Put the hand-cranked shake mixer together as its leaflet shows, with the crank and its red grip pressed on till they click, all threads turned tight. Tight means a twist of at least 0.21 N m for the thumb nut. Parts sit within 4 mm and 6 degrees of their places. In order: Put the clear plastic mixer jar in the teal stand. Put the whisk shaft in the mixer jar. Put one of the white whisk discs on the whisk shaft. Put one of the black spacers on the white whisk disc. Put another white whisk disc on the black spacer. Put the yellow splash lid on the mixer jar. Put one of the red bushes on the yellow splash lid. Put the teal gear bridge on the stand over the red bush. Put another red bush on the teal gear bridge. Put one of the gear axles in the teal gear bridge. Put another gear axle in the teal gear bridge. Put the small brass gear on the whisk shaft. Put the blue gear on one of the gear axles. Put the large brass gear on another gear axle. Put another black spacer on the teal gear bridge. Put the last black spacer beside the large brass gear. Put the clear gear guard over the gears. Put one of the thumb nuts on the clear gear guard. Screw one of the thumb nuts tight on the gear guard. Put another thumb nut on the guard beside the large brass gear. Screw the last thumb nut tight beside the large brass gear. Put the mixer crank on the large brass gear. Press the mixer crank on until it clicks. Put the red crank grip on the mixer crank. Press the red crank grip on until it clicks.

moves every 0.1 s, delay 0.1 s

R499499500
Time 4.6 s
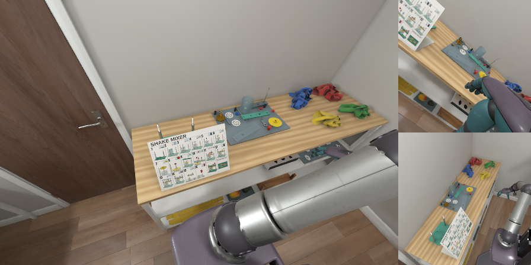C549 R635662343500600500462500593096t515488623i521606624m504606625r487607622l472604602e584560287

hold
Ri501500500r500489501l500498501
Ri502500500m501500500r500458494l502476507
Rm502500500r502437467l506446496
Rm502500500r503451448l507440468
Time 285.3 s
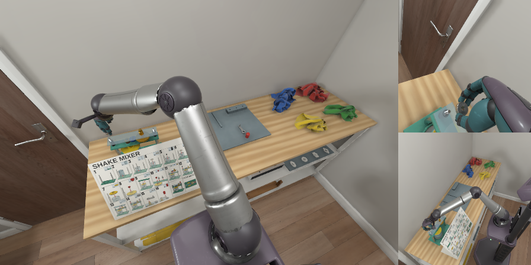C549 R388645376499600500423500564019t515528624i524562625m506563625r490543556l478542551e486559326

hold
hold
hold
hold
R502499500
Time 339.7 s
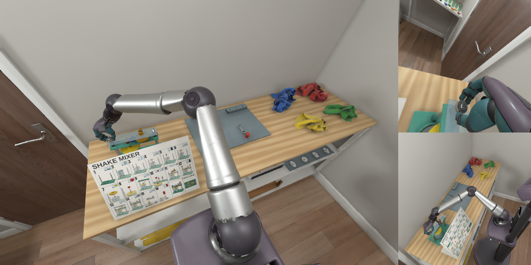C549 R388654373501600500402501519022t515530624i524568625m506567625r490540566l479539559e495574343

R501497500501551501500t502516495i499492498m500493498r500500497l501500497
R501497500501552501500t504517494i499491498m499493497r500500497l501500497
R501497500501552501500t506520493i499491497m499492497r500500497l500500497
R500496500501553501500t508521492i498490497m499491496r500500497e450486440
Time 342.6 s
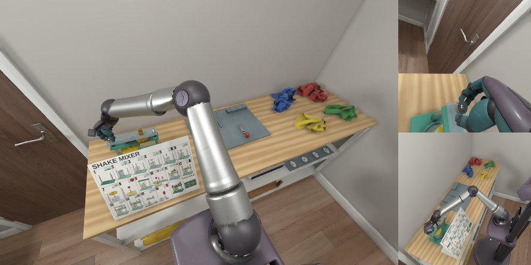C549 R388654373501600500405501532022t515529625i524567626m506565626r490541566l478539560e493569339

R502498498500507501500t500501499i500497499m500498499
R502498499500523501500t501511497i499491498m500492498r500500498l501500498
R501498499500537500500t502520493i498486496m500488496r500500497
R501497499500545500500t503525491i498484495m500487495r500500497l501500497
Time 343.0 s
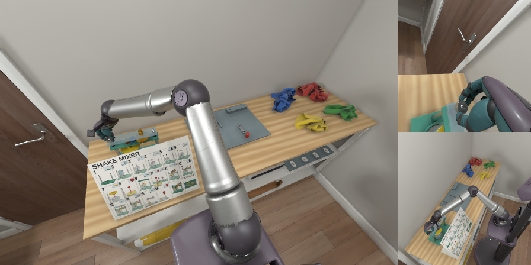C549 R388654372501600500412501547019t513531624i524565625m506564625r490540564l479539558e489564333

R501497500500549501500t506525491r500500497
R502497500501551501500r500500497l501500497
R502497500501553501500t512525491i497489496m498486494r500500497e453499450
R503497500502553500500t515525491m498485494r500500497l500500498
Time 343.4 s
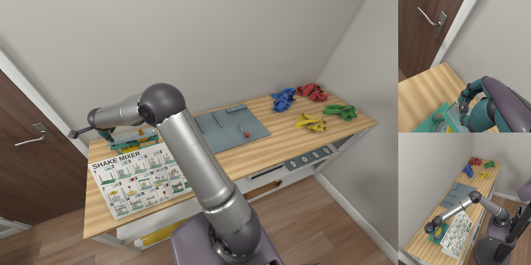C549 R388654373500600499447501585016t505532623i525561625m507565625r490540561l479539555e474558315

R503497500502544500500t518524491m498484493r500501497l500500498
R501497499502528500500i496487496m500488495l500500498
Rt517523491i496485495m500493497r500501498l500501498
Rt509523492i497485496m500494498r500501498
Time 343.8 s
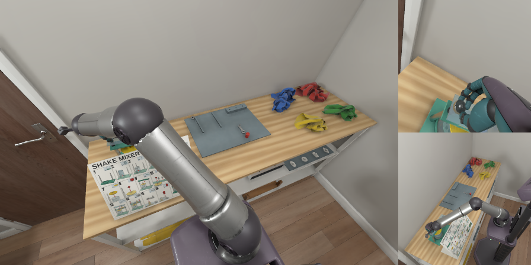C549 R389654373500600500482500598010t508535622i524564625m505555622r490541558l479540552e466561308

hold
R497497498t510523492i498484495m500494498r499501499l500501499
Rt510523491i497483494m500493497
R497497497500497501500t510519493i497486495m500496498r500501500l500501500
R497497497500491501500t509505499i498496498m501505501r500500503l501499503
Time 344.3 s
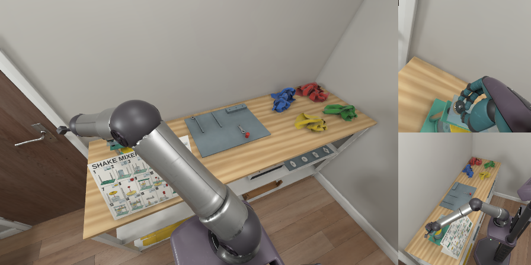C549 R389654373500600500484500599007t506537622i525563626m505554622r490542556l478541551e465561308

R497497497500485501500t509490502i499505500m501514503r500497506l501497505
R497497497500482500500t509486503i500507500m501516503r500498505l500499504
R497497498500474500500t510486502i500507500m501515502l500499503
R501498500500464500500t506492501i500504500m500506501r500500502
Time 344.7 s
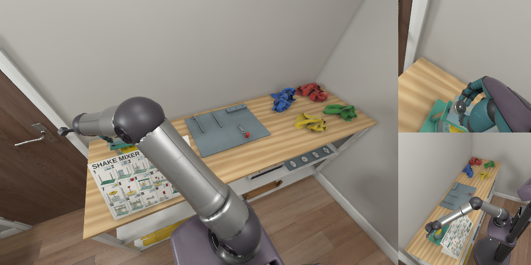C549 R388653373500600500469500595028t514525624i524569626m506569625r490540562l478539556e469559310

R503498501499455500500t501498500m500501500r500500502l501500502
R503497501499449500500t499504500i500498500m500498500r500500504l501500503
R502497501500446501500t498508500i500494500m500494500r500500503
R502498500500446501500l500500501e556536572
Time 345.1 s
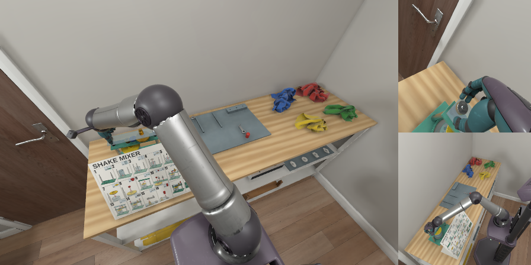C549 R388654373502600499429502570033t516523625i524570626m506571626r490540565l479539559e482560325

R502497501500456502500t499506500i500494500m500494500
R502497501500472502500t500505500i500494500m500495500
R502497500500486502500t500505500i500499500m500500499
Rt500507498i499495498m500497498r500500499
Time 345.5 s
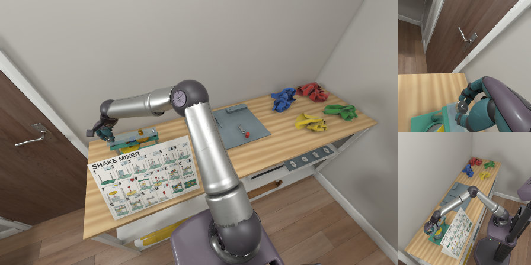C549 R388654373501600500406501533021t515529625i524566626m506565626r490540566l479539559e493569339

R502498499500507501500t501517494i498490497m500493497r500500497l500501498
R501498500500522501500t502525490i498485495m500487495l501500497
R501497500500536500500t502526490i498485495r500500497l501501497
R501497500500545500500t503526490i497484495m499487495r500500497l501501498
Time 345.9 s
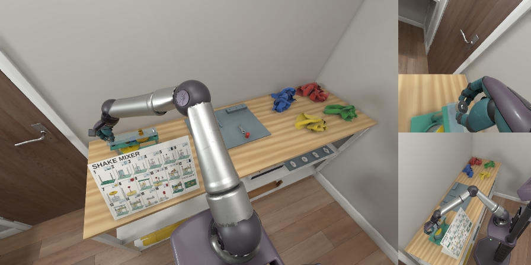C549 R388654372501600500409501542018t514531624i525565626m507564625r490540563l479539557e489564333

R501496500500550500500t506526490r500500497l500500498
R502496500501551501500t509526490i497486496r500500497l500500498
R502496501502552501500t512526490m499486495r500500497l500500498
R503497501502552501500t515526490i497488496m499485494r500501497l500501498e457508459
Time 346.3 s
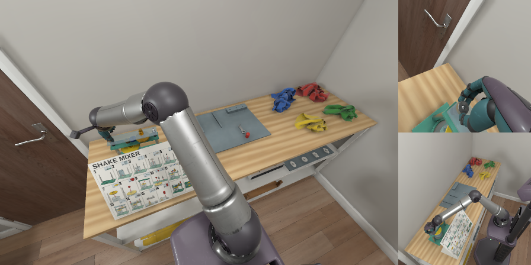C549 R388654373501600498442502582016t506532623i525562625m506565625r490540560l479540554e474558315

R502497500502543500500
R501497499501528500500t518525490i496486494m500490495r500501498l500501498
Rt518525490i496485494m500494497r500501499
Ri497484494m500497499
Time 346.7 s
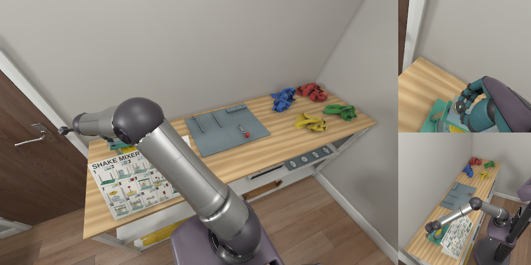C549 R389654373500600500481500598010t508534623i524563625m505556622r490541557l478541552e466561308

Rt509524491i497485495m500495498r499501499l500501499
hold
Rt510524491i497484495m500494498
Rt511519493i498487496m500497499r500501501l500499501
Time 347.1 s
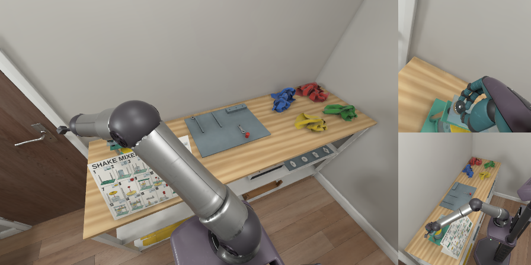C549 R389654373500600500484500599007t506537622i524563625m505555622r490542556l478542551e465561307

R497496497t510504499i499497498m501506501r500500502l500500503
R497495497t509489502i499506500m501515503r500499506l501498506
R497494497t509488502i500506500m501513503r500498508l501498507
R498486498t511487502i500507500m501511502
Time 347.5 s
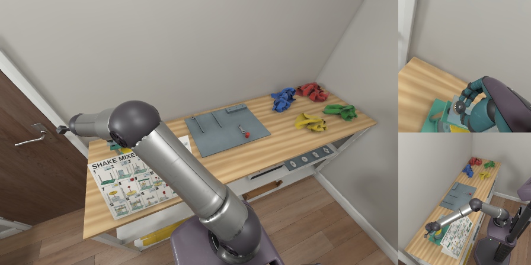C549 R388653373500600500484500599025t512527624i524568625m506567625r490541562l478540557e465561307

R502476500i500504500m500504500r500499503l501499503
R513469510t501497500r500500502
R527469522500501500500t499500500
R541480535t498501500
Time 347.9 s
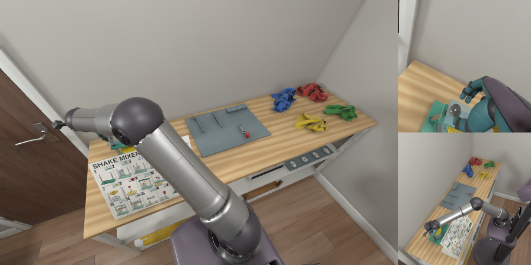C549 R391645375500600500484500599035t516521624i524572625m506571625r490540566l479539560e469558308

R549492543
R553504547500501500500
R554512548500502500500
R554518547
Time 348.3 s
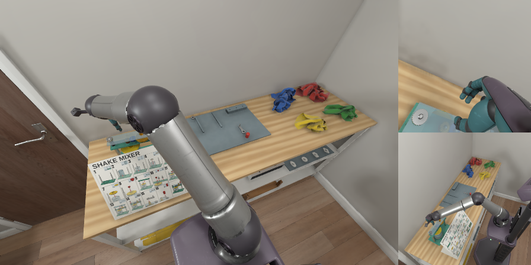C549 R406644390500600500485500599034t515522624i524572625m506571625r490540566l479539560e477555313

R554520547e519505527
R554523546500501500500e519508528
R554524546500502500500e519510529
R553525546
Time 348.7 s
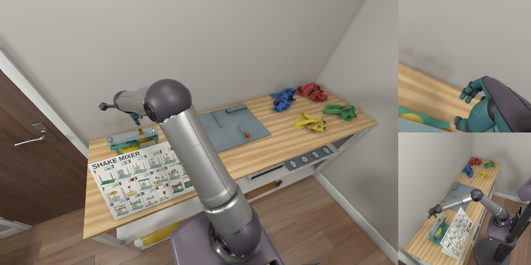C549 R422652405500600500487500599034t515522624i524572625m506571625r490540566l479539560e482557321

R553526546
R552527546
R552528546501502500500
R551529545
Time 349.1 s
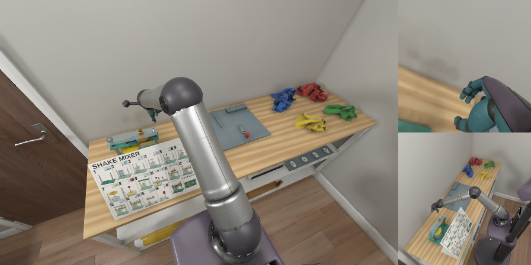C549 R438660419500600499488501599034t515522624i524572625m506571625r490540566l479539560e488562331

R551530544
R551530544500501501500
R551531545500502501500
R552532544
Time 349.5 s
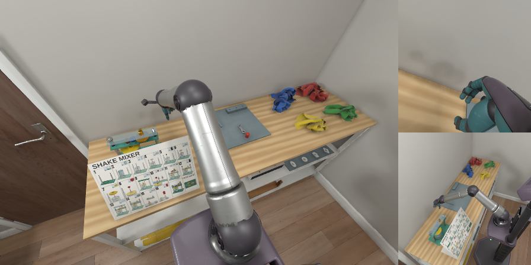C549 R454670434500600499490501599034t515522624i524572625m506571625r490540566l479539560e495570341

R551532544
R551533544501501500500e532544532
R550534543501502500500e532549531
R549536542e531553527
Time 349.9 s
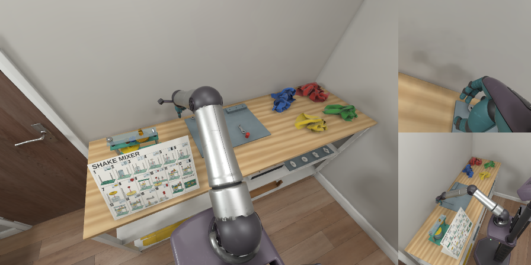C549 R469681448500600499491501600034t515522624i524572625m506571625r490540566l479539560e505583351

R547536541
R542535536
R534531528500501500500
R523523518
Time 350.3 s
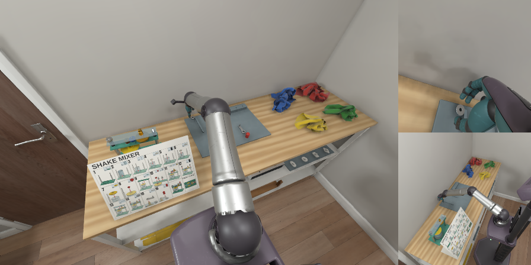C549 R482692460500600499492501600034t515522624i524572625m506571625r490540566l479539560e512600357

R513513509
R505505503501501500500
hold
hold
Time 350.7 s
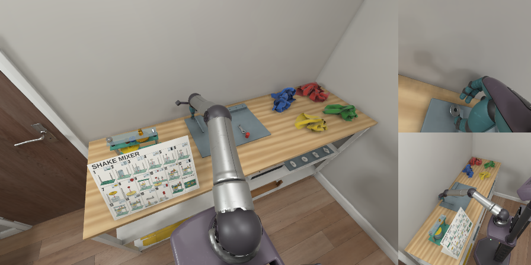C549 R485695462500600499493501600034t515522624i524572625m506571625r490540566l479539560e514605358

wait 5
R499499499
hold
hold
hold
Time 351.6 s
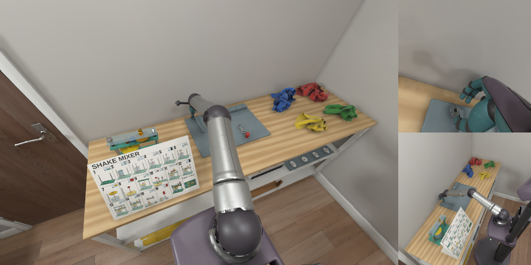C549 R485695463500600500493500600034t515522624i524572625m506571625r490540566l479539560e513606358

R501501498
R500506498
R500512498
R500516498
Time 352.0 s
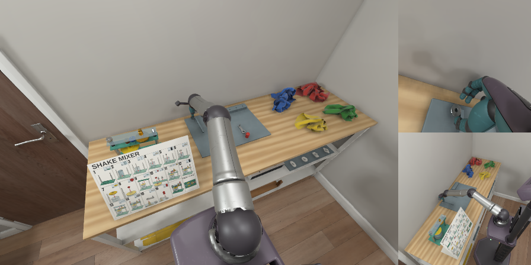C549 R484697462500600500493500600034t515522624i524572625m506571625r490540566l479539560e513607359

R500517498
R500513498
R500509498t500505500i500495500m500496500
R500505499
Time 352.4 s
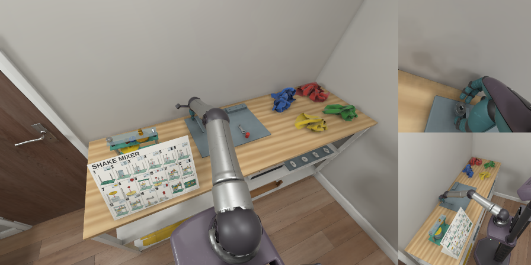C549 R484702462500600500493500600032t515523624i524571625m506570625r490540566l479539560e512610359

Rt500505500i500495500m500496500
Rt500504500i500495500m500496500
Rt500504500i500495500m500496500
Rt500499500i500499500m500495500
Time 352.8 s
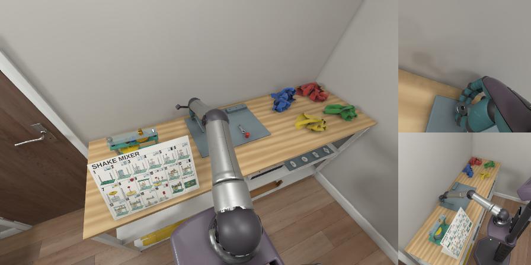C549 R484702462500600500493500600022t515528625i524565626m506566625r490540566l479539560e512611359

R501500498t500505499i500498499m500499499r500500499l500500499
Rt501511497i499496498m500497498r500500497l500500498
Rl501500497
Rr500500497
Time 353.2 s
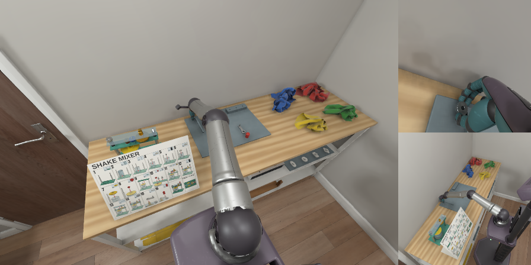C549 R484703462500600500493500600020t515529624i524564625m506565625r490540564l479539558e512611359

R500497499i499495499m500496499r500500497l501501497
R500492499r500500497
R500484499t500510498m500495499r500500497l500500498
R501476499i499494499r500501497l500500498
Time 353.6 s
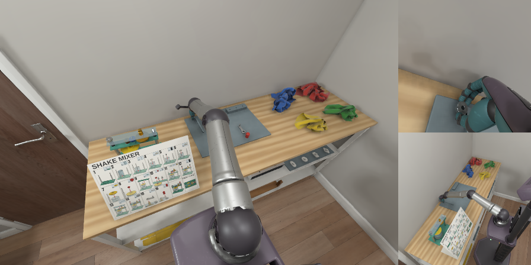C549 R484701462500600500493500600020t515530624i524564625m506565625r490540560l479540555e512609359

R501473499m500495498l500500498
R501479499t501511497r500501498l500501498
R500486499r500501498l500501498
Rm500495498
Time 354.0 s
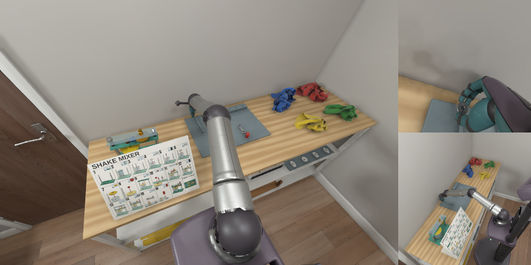C549 R484694462500600500494500600020t515530624i524564626m506565625r490541557l479540552e513604358

Ri499494498r500501499l500501499
Rt501512497
Rm500494498r499501499
R499498497t501512496
